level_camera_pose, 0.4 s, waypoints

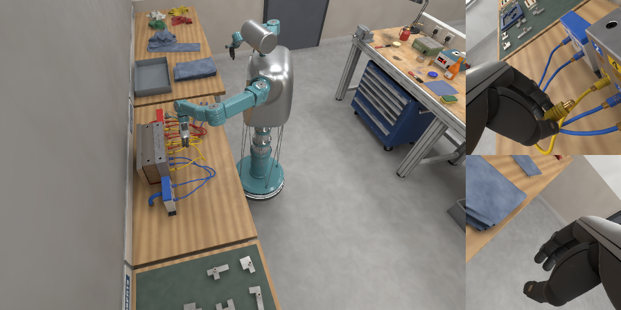R -25 1068 1934, 0 100 0, -24 0 97, 28, tips 15 26 124, 21 68 125, 4 68 125. L -309 1110 1036, -13 99 -2, -35 -3 94, 9, tips 14 -34 124, 22 -59 125, 5 -58 126. Base. Camera 1305, -2 76 65, 100 2 0
R494767734500600500476500597028t500500500i500500500m500500500 L423777509487599498465497594009t500500500i500500500m500500500 B500500500

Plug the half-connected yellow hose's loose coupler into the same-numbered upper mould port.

L416788510486599501477496597000t507459479i498527487m500514493
